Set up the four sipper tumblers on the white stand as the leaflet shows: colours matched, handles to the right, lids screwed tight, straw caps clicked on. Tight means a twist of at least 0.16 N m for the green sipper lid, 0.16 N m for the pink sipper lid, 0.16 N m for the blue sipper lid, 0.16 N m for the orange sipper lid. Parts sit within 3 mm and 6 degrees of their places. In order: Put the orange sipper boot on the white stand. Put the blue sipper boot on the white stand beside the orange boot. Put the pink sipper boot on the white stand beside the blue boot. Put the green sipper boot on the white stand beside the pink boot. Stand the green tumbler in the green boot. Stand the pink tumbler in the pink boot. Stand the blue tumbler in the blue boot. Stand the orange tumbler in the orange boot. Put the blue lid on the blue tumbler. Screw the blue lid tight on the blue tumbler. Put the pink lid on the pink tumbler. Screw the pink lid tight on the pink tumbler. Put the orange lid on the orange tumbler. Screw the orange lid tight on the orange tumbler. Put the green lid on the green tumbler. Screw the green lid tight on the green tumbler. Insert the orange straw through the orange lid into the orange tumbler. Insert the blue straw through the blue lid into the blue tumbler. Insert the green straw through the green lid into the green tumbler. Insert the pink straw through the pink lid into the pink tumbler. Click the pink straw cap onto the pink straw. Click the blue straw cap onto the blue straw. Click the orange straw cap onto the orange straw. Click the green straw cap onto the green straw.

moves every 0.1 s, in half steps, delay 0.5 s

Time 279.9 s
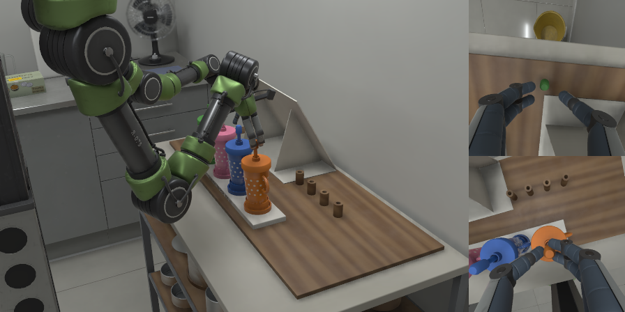C525 R507638566523597505524499403007t500488645i512511646m488514646e454637496 L485680708500600500591500541036t500527646i512474646m488474646e422617628

hold
R499502496
R499496496
R499492496
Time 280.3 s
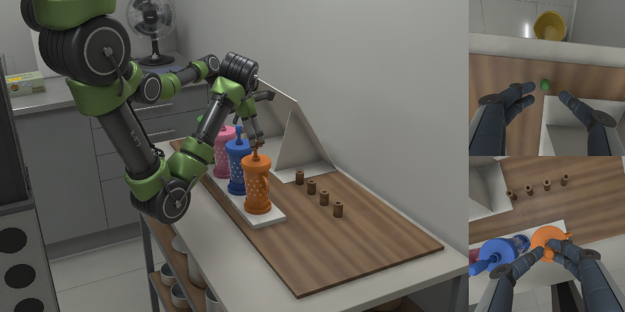C525 R507638566523597505524499403006t500489644i512510646m488514646e453638496 L485680708500600500591500541036t500527646i512474646m488474646e422617628

R499490498
Rt500506498i500497499m500493498
R497494497
hold
Rm500492497
hold
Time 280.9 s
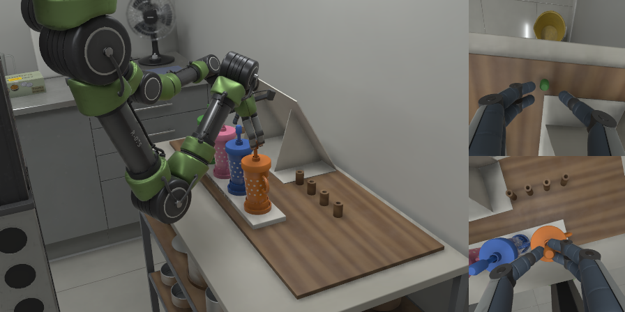C525 R507638566523597504524499403006t500489645i512510646m488514646e454638496 L485680708500600500591500541036t500527646i512474646m488474646e422617628

hold
R500500497501500502500
R500500497503500503500
R500500497501500504500
R499500496501500504500
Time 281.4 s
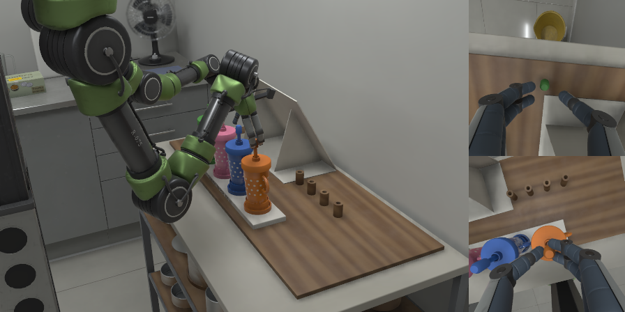C525 R507637566523597505524499403007t500488645i512511646m488514646e454637496 L485680708500600500591500541036t500527646i512474646m488474646e422617628

R499504496
R497506497
R497508497
R497508497
hold
